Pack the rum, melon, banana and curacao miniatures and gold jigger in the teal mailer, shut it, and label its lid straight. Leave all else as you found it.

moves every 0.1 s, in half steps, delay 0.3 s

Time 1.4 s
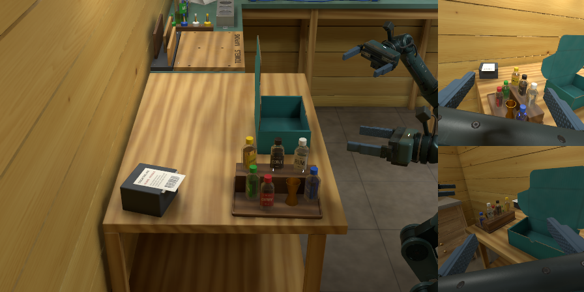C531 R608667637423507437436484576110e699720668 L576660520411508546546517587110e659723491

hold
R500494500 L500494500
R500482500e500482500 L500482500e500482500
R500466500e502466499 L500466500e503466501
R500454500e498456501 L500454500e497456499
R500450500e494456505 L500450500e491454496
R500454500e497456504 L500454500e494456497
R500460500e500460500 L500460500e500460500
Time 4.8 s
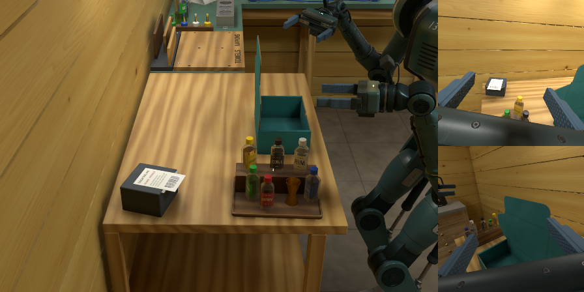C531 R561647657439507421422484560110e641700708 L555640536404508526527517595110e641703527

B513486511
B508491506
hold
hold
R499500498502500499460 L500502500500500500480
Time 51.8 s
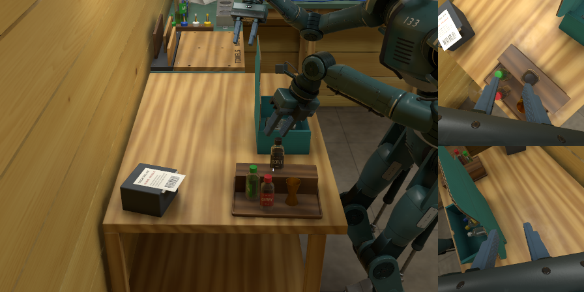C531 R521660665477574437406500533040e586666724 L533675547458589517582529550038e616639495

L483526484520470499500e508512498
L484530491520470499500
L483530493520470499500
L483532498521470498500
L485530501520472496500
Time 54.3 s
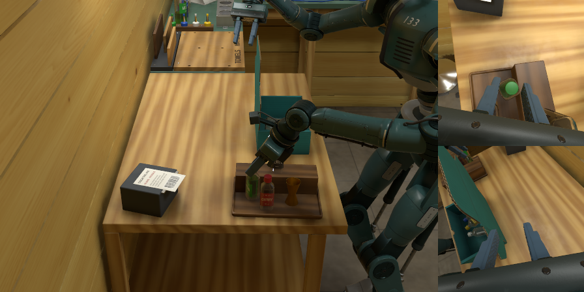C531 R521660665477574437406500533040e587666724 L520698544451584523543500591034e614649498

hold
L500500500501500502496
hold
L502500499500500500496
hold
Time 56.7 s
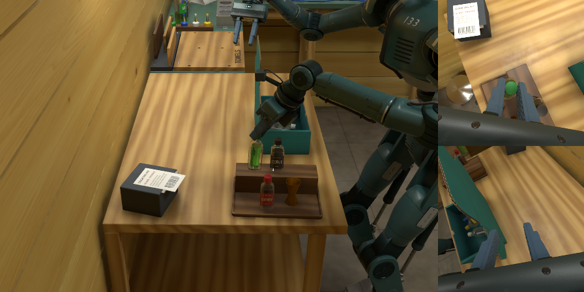C531 R521660665477574437406500533040e586666724 L523673550452585522566518573019e611639498

L528464549482532505500
L528466549480532506500
L529470550480534506500
L530472552482534505500
L530474552482532505500
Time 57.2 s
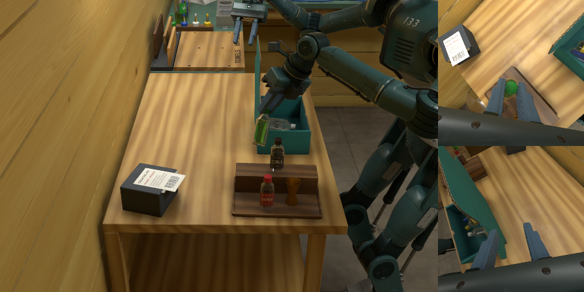C531 R521660665477574437406500533040e586666724 L530662562454587520583533545019e606634501

L530478552482532505500
L530482552482534505500
L527484551482534505500
L527486551482532505500
L528488553484532504500
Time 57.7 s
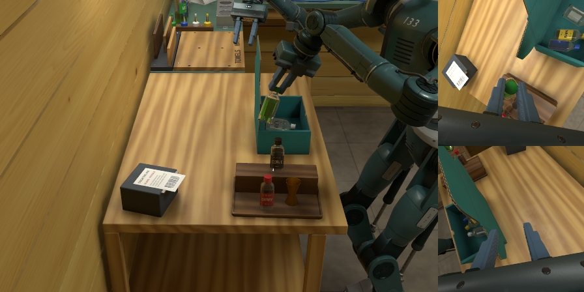C531 R521660665477574437406500533040e586666724 L538655576456588518590542510019e599629506

L529492555483534502500
L526496554483534502500
L524500555484534504500
L524504555484534504500e475478538
L523506556482534505500e474480541
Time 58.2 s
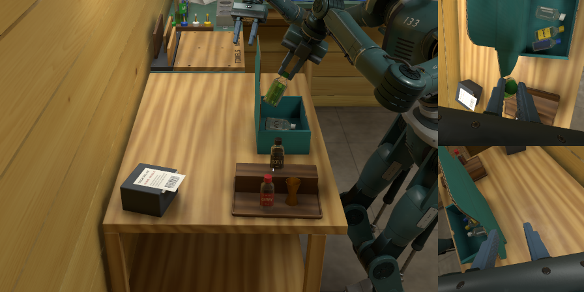C531 R521660665477574437406500533040e586666724 L545652591459590517586544474019e591625515

L521508557484534504500
L518512556484534504500
L517514554484534504500
L515518555486534503500
L514520556486534503500
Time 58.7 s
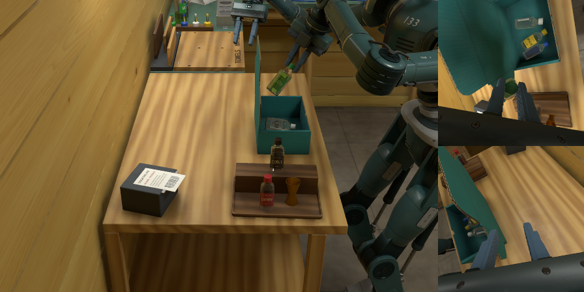C531 R521660665477574437406500533040e586666724 L551654604461591515572540444019e585622524

L513522554486534503500
L510524553486536503500
L507528553486536503500
L505528552486534503500
L503528548486534503500
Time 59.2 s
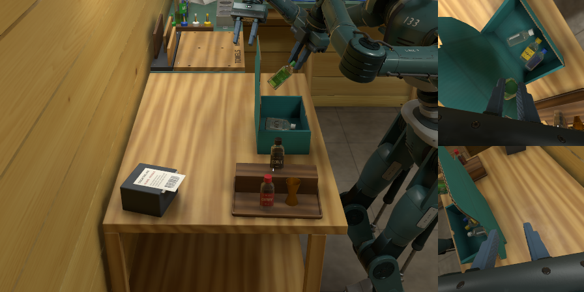C531 R521660665477574437406500533040e586666724 L555660621464592514546530416019e578621541

L501530545487536505500
L499532541487536505500
L498532539486534503500
L497532533486534503500
L496534527487534505500
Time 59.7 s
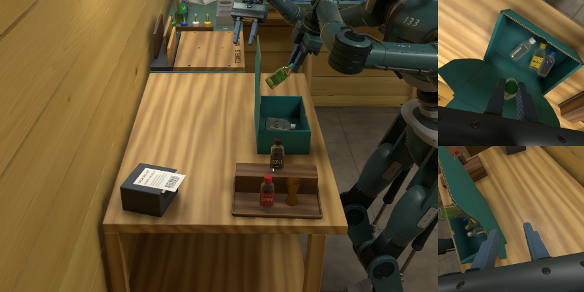C531 R521660665477574437406500533040e586666724 L556668634466593513514518403019e575623554

L497534520488534504500
L499530514488534504500
L498522510490526503500
L499516507493516504500
L501508502496508502500
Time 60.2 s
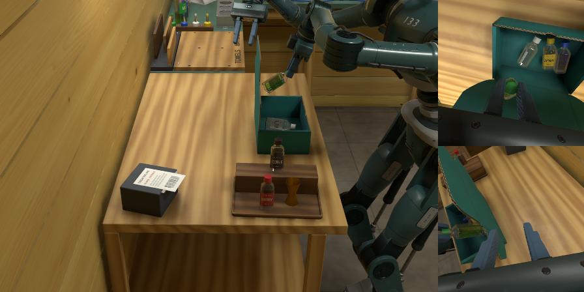C531 R521660665477574437406500533040e586666724 L555677642468594511481505402019e574625562

hold
hold
hold
L500510500
L500524500
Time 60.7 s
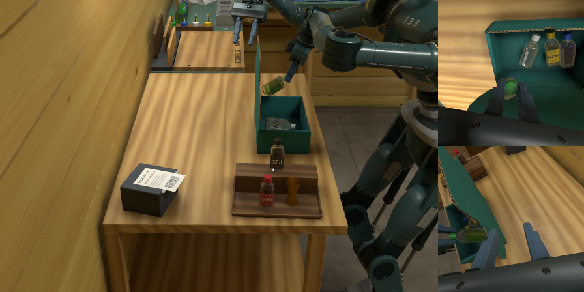C531 R521660665477574437406500533040e586666724 L555680643467594510470500405019e574626563

L500548500
L502566499
L506576499
L508576498498500496500
L512566496497500490500
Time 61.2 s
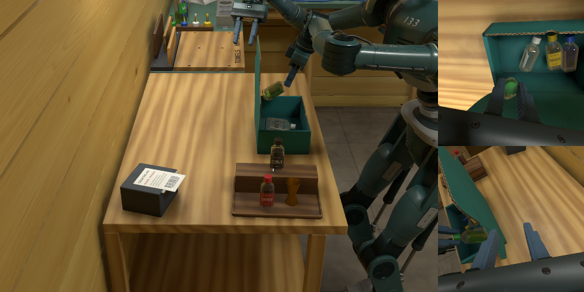C531 R521660665477574437406500533040e586666724 L555688643468594510470500405019e573631563

L515556494496500488500
L518550495497500486500
L517548493496500484500
L513542495494500485500
L512534496495500487500
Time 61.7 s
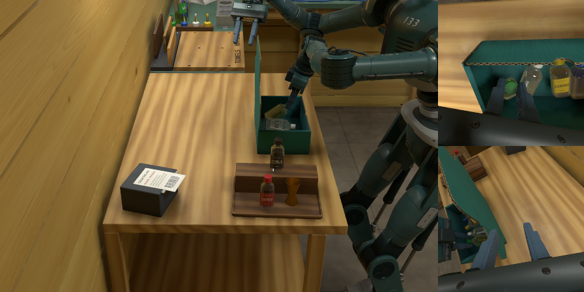C531 R521660665477574437406500533040e586666724 L558707642474596508470500405019e574640564

L508524498497500490500
L506514499499500494511
L503506501
L500502500
hold
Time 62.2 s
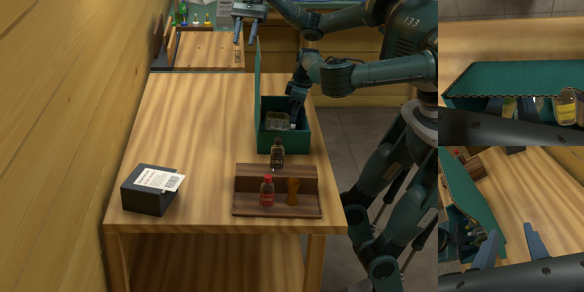C531 R521660665477574437406500533040e586666724 L561716641486599505470500405019e574645566

L500498500
L498488501
L496472502501500502500
L492448502500500504500
L488428502500500504522
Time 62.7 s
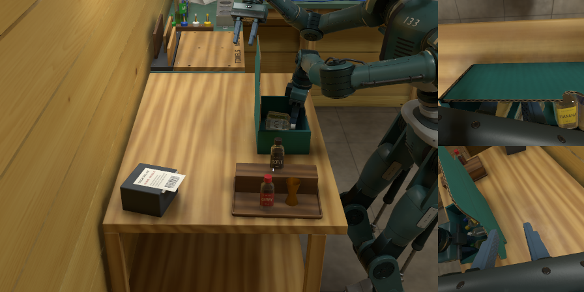C531 R521660665477574437406500533040e586666724 L561716641487599505470500405030e574645566

L489424501502494504500
L490432498504486503500
L494450497504480503500
L497466495504476503500
L500478496503478501500
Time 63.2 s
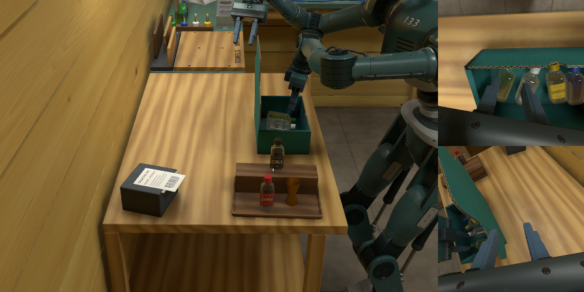C531 R521660665477574437406500533040e586666724 L559702642484599505472500404039e573637565

L500488496502486499500
hold
L500500500500498500500
hold
hold
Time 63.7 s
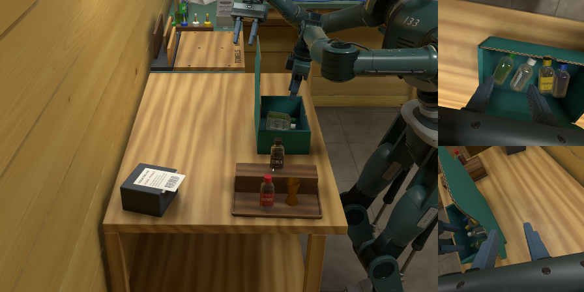C531 R521660665477574437406500533040e586666724 L558692640481598505490503401052e573633563

L500496496501496502500
L500492491503488501500
L499486485505478502500
L498482479505470502500
L499482473505466502500
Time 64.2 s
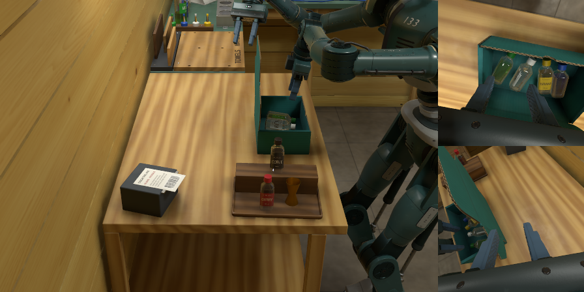C531 R521660665477574437406500533040e586666724 L558692640480598505493504400052e573632562

L499482469508464503500
L500484466508464503500
L498484462507464501500
L499486460508464503500
L499488460508464503500
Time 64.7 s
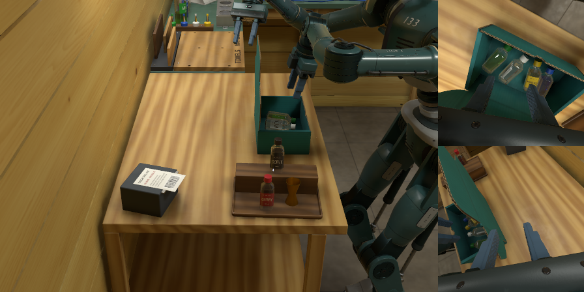C531 R521660666477574437406500533040e586666724 L558688634477597505519510402052e574631556

L500490457508464503500
L500490457508464503500
L499492455510464502500
L498492454510464502500
L500494453510464502500
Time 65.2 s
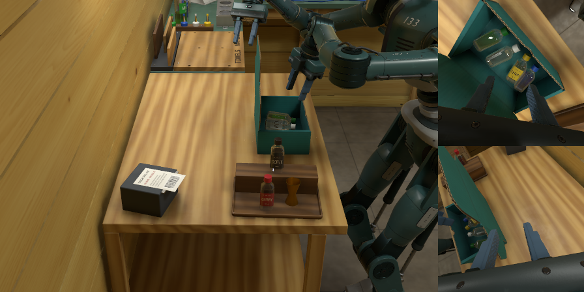C531 R521660665477574437406500533040e586666724 L558684622473596504554519418052e576630543

L500496453510464502500
L500496453510464502500
L500496453510466502500
L499498451511466503500
L499498451511464503500
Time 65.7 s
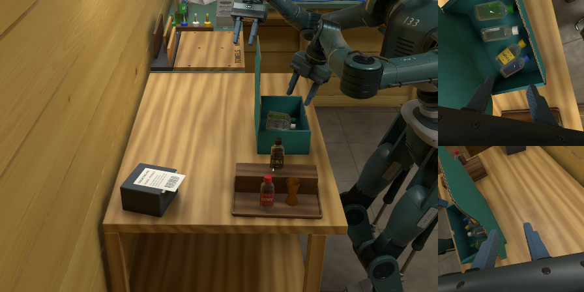C531 R521660665477574437406500533040e586666724 L558682609469595504578528444052e581630531

L498498449510464502500
L500500448512466501500
L500502448513466502500
L498502449513464502500
L498502449513464502500
